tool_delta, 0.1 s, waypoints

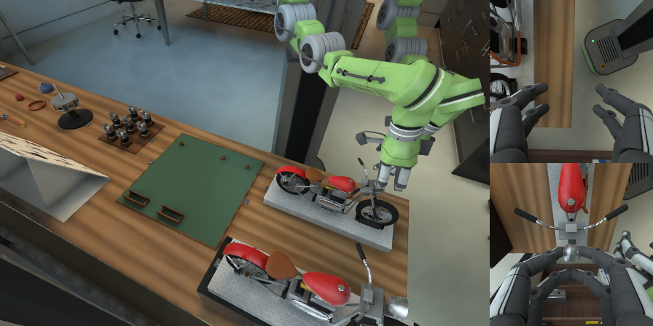R 365 478 368, 20 98 -10, 41 0 91, 19, tips 18 -17 146, 18 18 146, -18 6 142, -18 -5 142. L 444 557 515, -22 97 10, 42 0 91, 71, tips 19 44 146, 18 -43 147, -18 -43 147, -18 44 147. Base. Camera 689, 1 75 66, 100 -2 0

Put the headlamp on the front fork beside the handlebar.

R499499505500500500486t500517493i500475489m500488494r500512494 L500499500499501500499t500500500i500500500m500500500r500500500 B500500500
